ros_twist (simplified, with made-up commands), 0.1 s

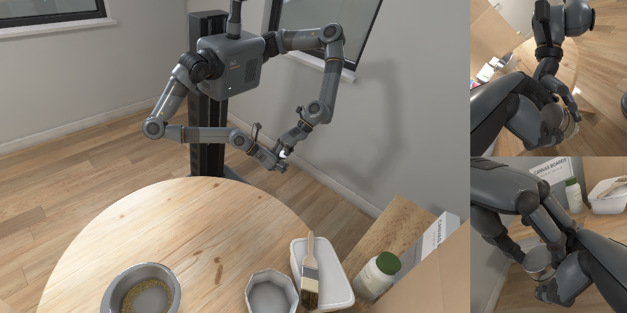R 468 -63 113, 17 81 -57, 96 -26 -8, 42, tips 16 16 123, 26 73 125, 6 76 125, -14 43 57. L 468 -64 157, -2 1 -100, 22 98 1, 42, tips 17 -16 124, 26 -75 125, 6 -74 125, -14 -42 57. Camera 904 -822 846, -52 55 -65, 68 73 8

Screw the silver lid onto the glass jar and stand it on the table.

right_twist: {linear: {x: 0.000, y: 0.000, z: 0.000}, angular: {x: 0.00, y: 0.00, z: 0.00}}
right_gripper: {position: 0.027}
right_thumb: {thumb_x: 0.000, thumb_y: 0.000, thumb_z: 0.000}
right_index: {index_x: 0.000, index_y: 0.000, index_z: 0.000}
right_middle: {middle_x: 0.000, middle_y: 0.000, middle_z: 0.000}
right_ring: {ring_x: 0.000, ring_y: 0.000, ring_z: 0.000}
left_twist: {linear: {x: 0.000, y: 0.000, z: -0.005}, angular: {x: 0.00, y: 0.00, z: 0.00}}
left_gripper: {position: 0.027}
left_thumb: {thumb_x: 0.000, thumb_y: 0.000, thumb_z: 0.000}
left_index: {index_x: 0.000, index_y: 0.000, index_z: 0.000}
left_middle: {middle_x: 0.000, middle_y: 0.000, middle_z: 0.000}
left_ring: {ring_x: 0.000, ring_y: 0.000, ring_z: 0.000}
